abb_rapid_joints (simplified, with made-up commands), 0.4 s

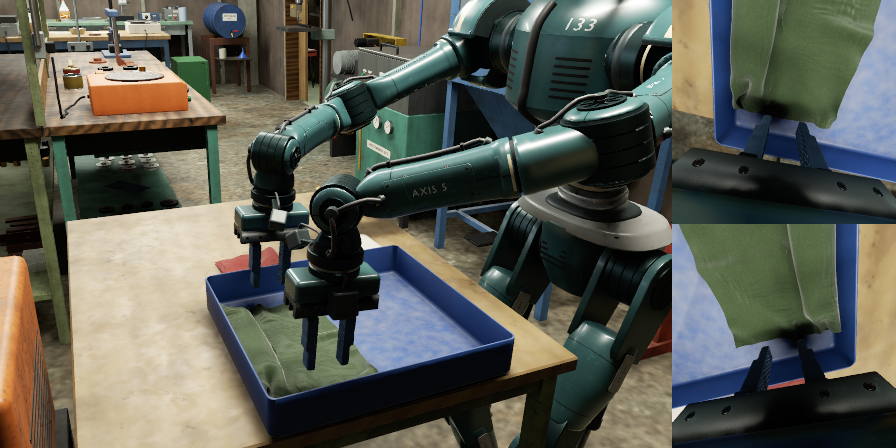R joints 65 12 -72 59 60 -85 -44, 577 -89 65, 7 -1 -100, 100 -5 7, 36. L joints 81 21 -102 59 88 -69 -55, 592 156 66, 7 0 -100, -99 8 -7, 36. Torso joints 439. Base. Camera 891 757 518, -43 -83 -37, -89 45 2
T_ROB_R: MoveAbsJ [65.4,12.5,-71.7,59.0,59.8,-85.5,-43.6], v10, fine, tool0;
T_ROB_R: g_MoveTo 35.7;
T_ROB_L: MoveAbsJ [80.8,20.9,-102.0,59.1,87.6,-69.2,-54.6], v10, fine, tool0;
T_ROB_L: g_MoveTo 35.7;
Set_torso [439.5];
Set_base [0.0,0.0,0.0];

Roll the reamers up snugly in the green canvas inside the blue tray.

T_ROB_R: MoveAbsJ [64.4,14.5,-73.0,65.4,62.7,-88.3,-39.4], v100, fine, tool0;
T_ROB_L: MoveAbsJ [80.9,25.1,-102.5,69.4,86.8,-71.2,-48.8], v150, fine, tool0;
